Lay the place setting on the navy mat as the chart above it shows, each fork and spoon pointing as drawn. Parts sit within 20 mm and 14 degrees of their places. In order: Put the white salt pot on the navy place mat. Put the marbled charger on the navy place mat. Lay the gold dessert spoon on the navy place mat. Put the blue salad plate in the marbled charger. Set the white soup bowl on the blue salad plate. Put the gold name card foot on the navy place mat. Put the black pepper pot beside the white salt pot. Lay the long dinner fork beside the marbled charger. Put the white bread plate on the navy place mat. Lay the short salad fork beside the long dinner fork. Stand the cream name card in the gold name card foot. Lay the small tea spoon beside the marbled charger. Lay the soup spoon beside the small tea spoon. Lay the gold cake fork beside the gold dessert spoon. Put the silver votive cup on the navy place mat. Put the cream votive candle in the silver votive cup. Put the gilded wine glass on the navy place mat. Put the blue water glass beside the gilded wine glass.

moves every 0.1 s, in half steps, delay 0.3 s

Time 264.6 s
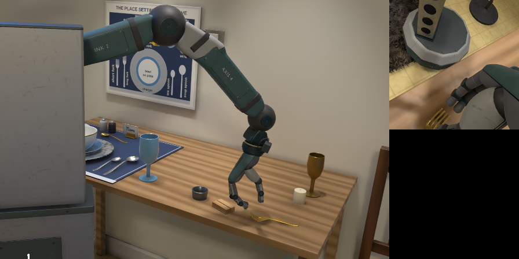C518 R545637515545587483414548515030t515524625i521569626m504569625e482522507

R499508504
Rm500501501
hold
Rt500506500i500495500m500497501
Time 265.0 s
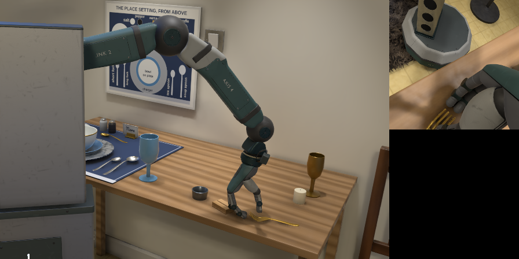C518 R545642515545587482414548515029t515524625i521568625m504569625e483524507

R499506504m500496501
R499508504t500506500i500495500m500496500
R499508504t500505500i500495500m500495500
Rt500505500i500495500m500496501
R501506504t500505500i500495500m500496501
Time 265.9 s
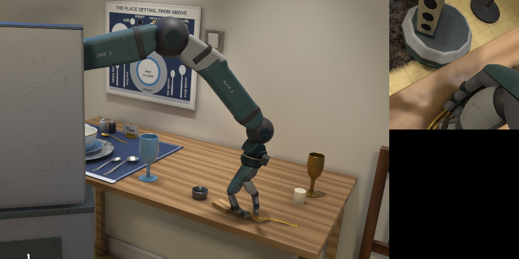C518 R545643515545587482414548515009t515534625i521559626m504558625e484525507

R499506504t500505499i500497499m500500499
Rt501512495i500493496m500498498
Rt502520491i499490494m500496497
Rt502522491i499489494
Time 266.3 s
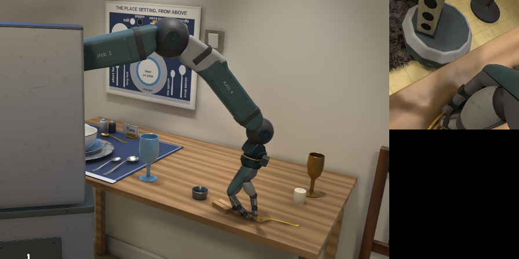C518 R545644515545587482414548515001t515538625i521553626m504553626e484526507

R499502504t502519492
R497494504t502518493
R497482504
R500468502t502517493m501495497
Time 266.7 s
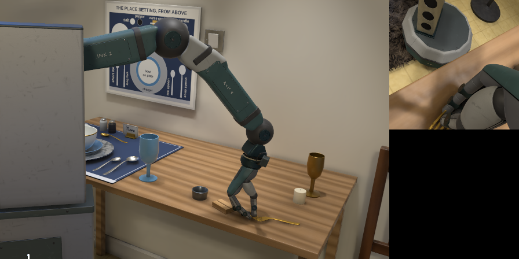C518 R545644516546587482414548516000t515540624i521553625m504553624e484526507

R500458502
R501456504
R499462504
R499478504
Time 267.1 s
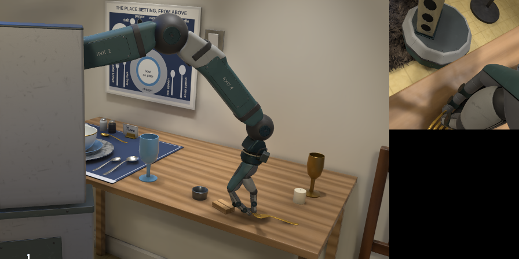C518 R545639515546587483414548515000t515541624i521552625m504553624e482521507

hold
hold
hold
hold
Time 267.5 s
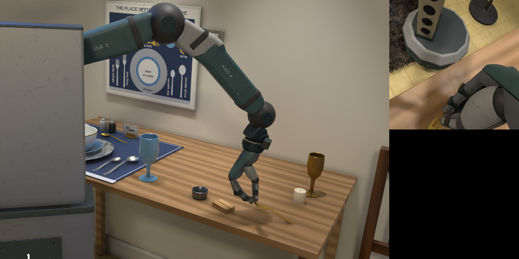C518 R545632516546587483414548515000t515540624i521552625m505553624e481517506

R499480504
R499454508502500498500
R492424517502504498500
R484404528500512498500
R473400549496526497500
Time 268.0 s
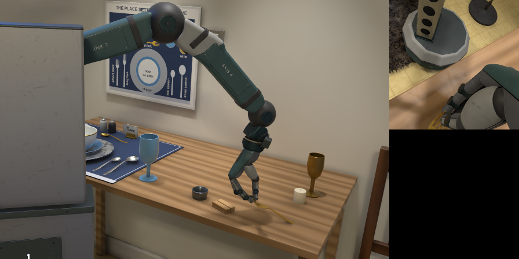C518 R545629516545587483414548515000t515540624i521552625m505553624e479514506

R463408568494538497500
R451426582492544497500
R444442591492550497500
R439460599493554495500
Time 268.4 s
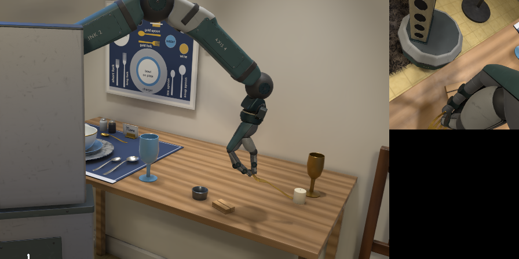C518 R541608523545586474418551526000t515540624i521552625m505553624e470500510

R436474603493558495500
R437488599493562495500
R439496593493566493500
R444502589493568493500
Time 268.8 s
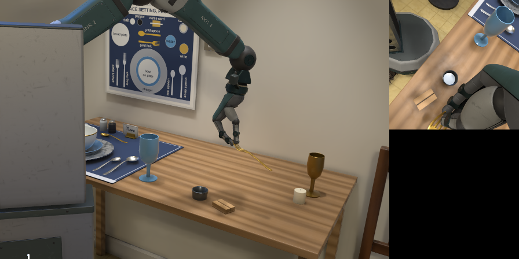C518 R530597540536582456432556547000t515540624i521552625m505553624e463495517

R447504584495570493500
R447504580495570491500
R448502576497570492500
R450502574497570492500
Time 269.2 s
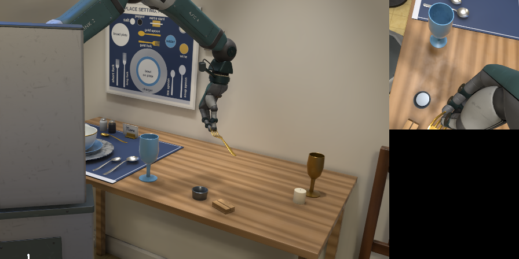C518 R514594562511576436470564571000t515540624i521552625m505553624e457495528

R450502572497570494500
R450502570497572494500
R451502568499572494500
R446502570499572492500
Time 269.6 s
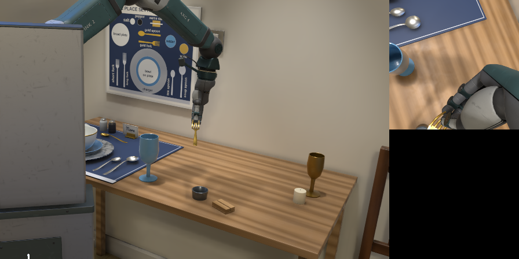C518 R503594577485574434508567574000t515540624i521552625m505553624e453496533

R444502571501570492500
R442500573501570494500
R438500575501572494500
R433500578503570494500
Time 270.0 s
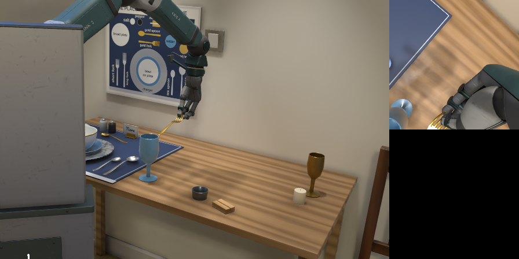C518 R491595594457574448548567557000t515540624i521552625m505553624e449497539

R429500579503568494500
R423504583503566496500
R421510582504562497500t503518493
R419518582504558497500
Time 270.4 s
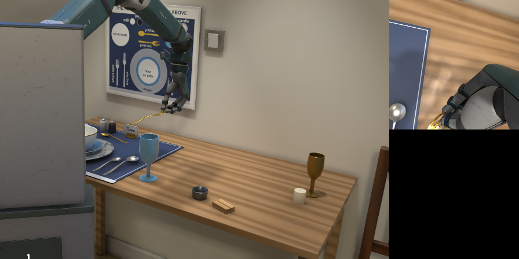C518 R475594614441578479575563519000t515540624i521552625m505553624e440497546

R419528578504552499500
R420540574504548499500
R420552570504544501500
R427568561504542501500
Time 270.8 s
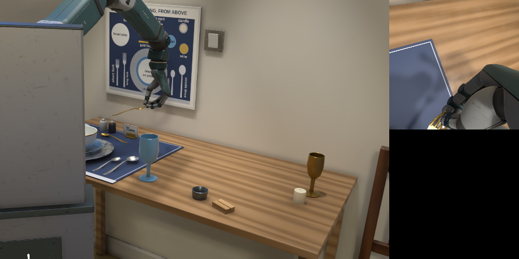C518 R459597631440580505579560489000t515540624i521552625m505553624e433499552

R437584550504540501500
R453598536504528501500
R469600522504516501500
R485584508
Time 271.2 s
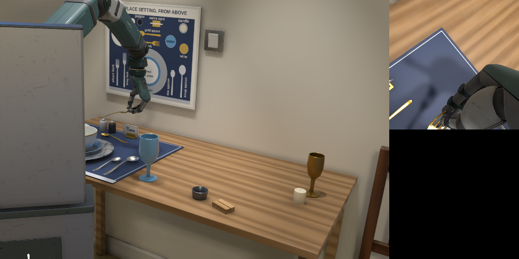C518 R442608648446580526572559464000t515540624i521552625m505553624e426508561

R496558499
R499530496
hold
hold
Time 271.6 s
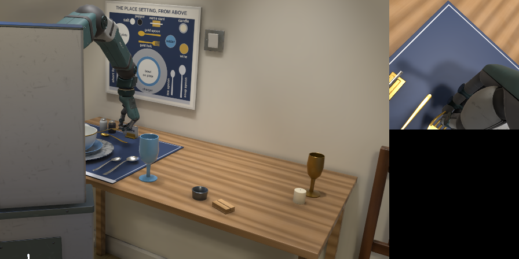C518 R435630655451580535566560455000t515540624i521552625m505553624e422524569

hold
hold
hold
R501498494
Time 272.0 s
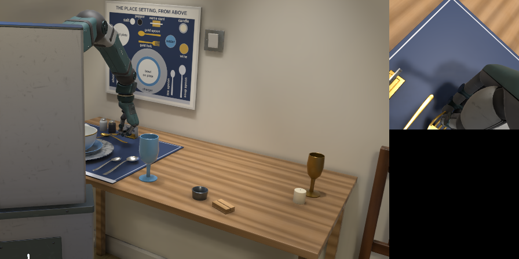C518 R435632655451580535566560455000t515540624i521552625m505553624e422525570

hold
hold
hold
R501516494
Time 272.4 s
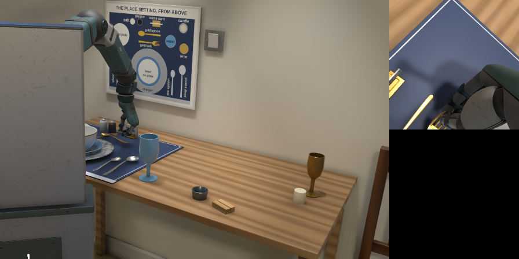C518 R435632655451580535566560455000t515540624i521552625m505553624e422525570

R499532494500498502500
R499540494
R499540494
R501530494
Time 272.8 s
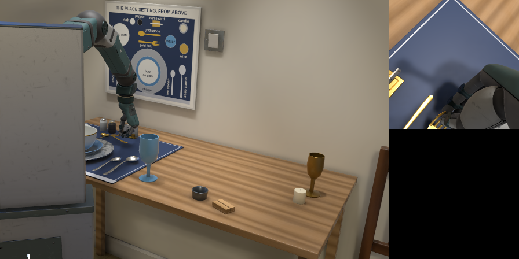C518 R435634655451580535566560455000t515540624i521552625m505553624e423525570

R501520494
R501510496
hold
hold
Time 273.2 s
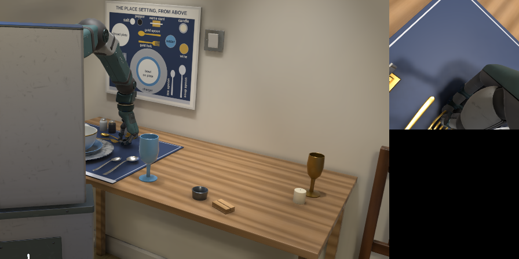C518 R435642655451580534567560455000t515540624i521552625m505553624e423532571

hold
R499498494t502509497i500494498m500497499
R499496494t500501500i500499500m500499500
R501496496t500498500i500502500m500502500
R501496496t500496500i500504500m500504500
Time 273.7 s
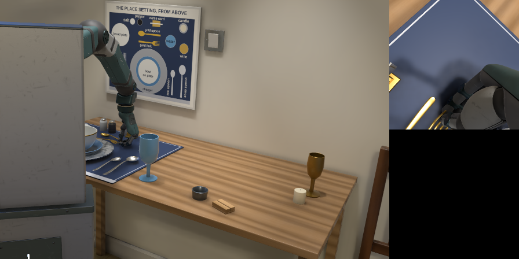C518 R435642655451580534567560455000t515540624i521552625m505553624e423532571

R501496496t500490500i500512500m500512501
R501494494t500478500i500523500m500522501
R505486491t500469500i500528500m500526501
R512476487i500524500m499523501
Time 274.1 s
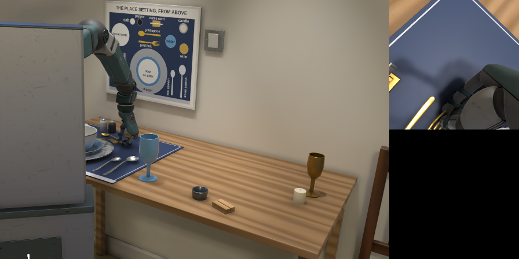C518 R435641655451580534567560455004t515537624i521556625m505557625e423531571

R512450487500502502500i500519499m499518499
R512420487502502502500
R526400471504496501500i500502500m500503500
R547394452506490499500i500498500m500499500
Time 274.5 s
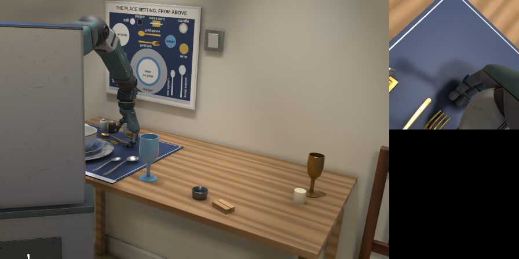C518 R436637653451580534566560455064t515507625i521586626m504585626e423528570

R570414430510486497500
R584440412511484495500m500499500
R590464401511482493500
R590480395511480491500
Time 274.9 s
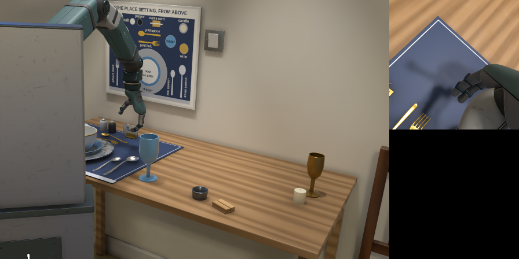C518 R446614644451579536570561462071t515504624i521590625m504590625e427505559

R591492391509476489500
R589498387510474487500
R588500382510470483500
R586500380509468479500
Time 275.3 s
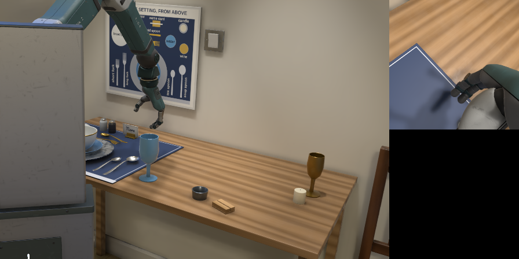C518 R462608625451580535578558476071t515504624i521590625m504590625e432494548

R585500376505466476500
R581500373503464474500
R580498369500464470500
R578500365496464467500
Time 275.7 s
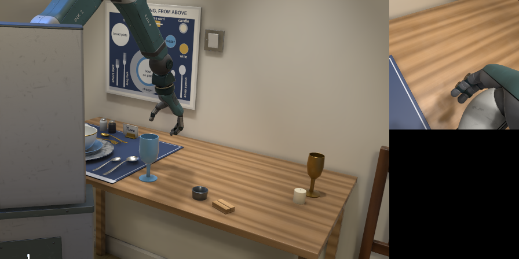C518 R479608602457585529589546498071t515504624i521590625m504590625e438486535

R577504361492466467500
R575510361490470466500
R571532362488474468500
R564558369486476472500
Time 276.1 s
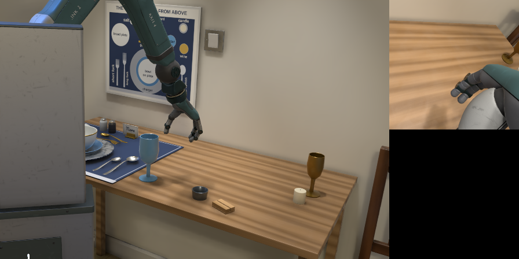C518 R494608577473595518595523521071t515504624i521590625m504590625e442481523

R550586396487482478500
R536604422490486485500
R523592447
R515564464
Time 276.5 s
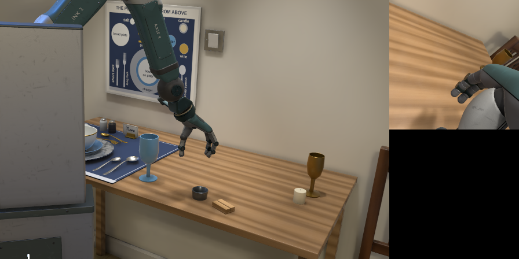C518 R506617554493600504593505537071t515504624i521590625m504590625e449483516

R512532471
R511510475502498500500
hold
hold
